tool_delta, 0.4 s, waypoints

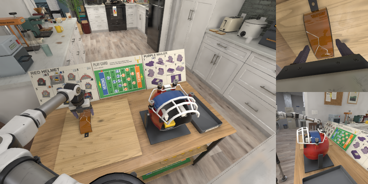R -350 635 460, -1 100 0, 97 1 25, 86. Base. Head -25 43. Camera 704, 0 68 73, 100 0 0

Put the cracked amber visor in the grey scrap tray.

R500500500500500500473 B500500500 E499500
